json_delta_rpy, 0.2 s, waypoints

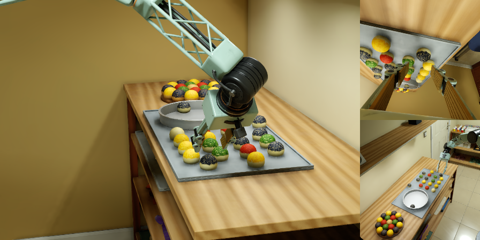R 904 -248 91, -6 73 -68, -100 -9 0, 71. Base. Camera 520 -1830 630, 18 94 -28, 98 -19 -2

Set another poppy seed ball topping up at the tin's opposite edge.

{"arm": {"position": {"x": -0.2, "y": 0.1, "z": 0.2}, "rotation": {"roll": -2.8, "pitch": -0.6, "yaw": 0.5}, "grip": 0.36}, "base": {"forward": 0.0, "left": -0.2, "turn_left": 0.0}}
